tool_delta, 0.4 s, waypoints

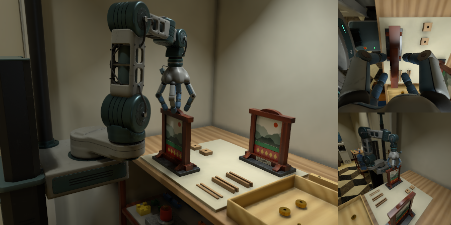R 29 226 1082, 3 100 -1, 97 -3 -22, 62, tips 0 -41 157, 40 0 157, 0 40 157, -41 0 157. Camera 482, 0 22 97, 100 -1 0

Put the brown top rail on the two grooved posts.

R498499454485515500501t500501500i501500501m500501500r500500501
